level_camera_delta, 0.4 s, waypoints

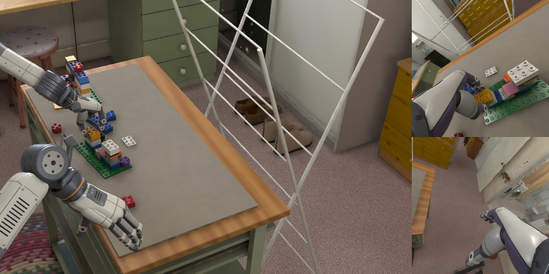R -165 919 858, 0 100 0, 100 0 -9, 96, tips 15 -12 123, 21 106 124, 4 106 125, -13 107 122, -28 104 102. L -311 1137 1497, 3 100 -2, -76 1 -65, 28, tips 15 -24 124, 24 -66 126, 6 -68 125, -10 -41 61, -22 -40 56. Base. Camera 1214, 2 61 79, 100 -4 0

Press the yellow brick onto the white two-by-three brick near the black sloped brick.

R500500500 L500515500500500500483t506456480i497524490m499518493r499499496l500499498 B500500500
